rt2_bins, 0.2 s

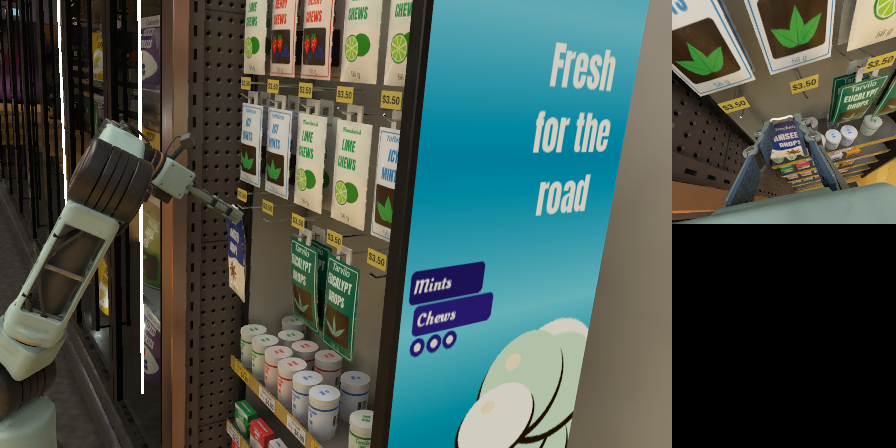R 483 226 1383, 85 -2 -53, -3 -100 0, 34. Camera -24 -944 1681, 54 81 -24, 84 -54 7

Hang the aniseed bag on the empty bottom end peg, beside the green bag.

0 128 89 129 128 128 128 198
